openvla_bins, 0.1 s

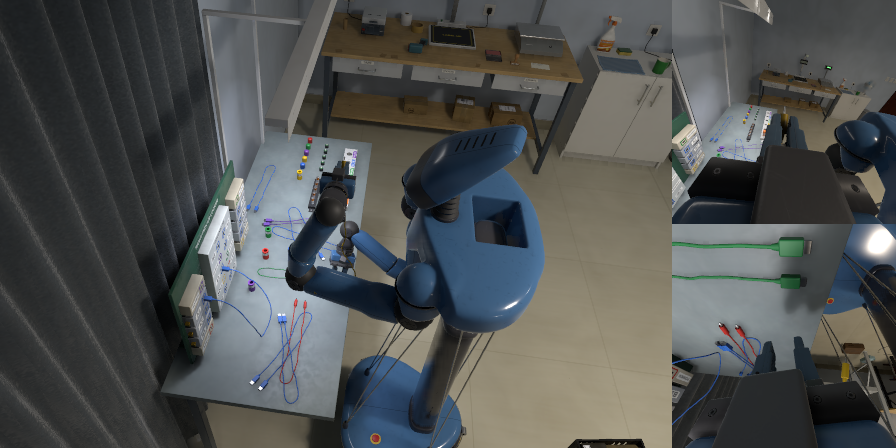R 5 229 2016, -21 92 33, 97 16 18, 29. L 20 -165 1451, 16 -60 78, 99 13 -10, 12. Base. Camera 1686, 5 -70 -71

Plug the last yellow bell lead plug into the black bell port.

128 128 128 128 128 128 78 128 128 128 128 128 128 0 128 128 128
